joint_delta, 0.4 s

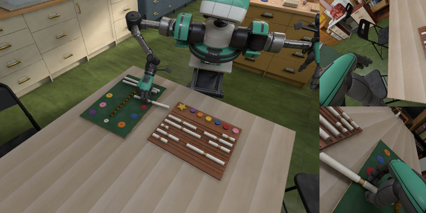R joints 66 98 -67 139 38 -54 71, 456 -319 29, 8 -2 -100, 99 -15 8, 24, tips 15 28 125, 24 66 125, 6 66 125, -10 40 66, -21 39 59. L joints 116 86 -58 119 86 -99 40, 454 367 318, 0 0 -100, -98 -18 0, 96, tips 15 12 123, 21 -106 124, 4 -106 125, -13 -107 122, -28 -104 102. Torso joints 129. Base. Camera 1214 -52 760, -69 -17 -70, -26 97 2

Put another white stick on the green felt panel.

R499500499501497500503476t500509500i500494500m500492500r500500500l500500501 L500499500499500499500500 B500500500
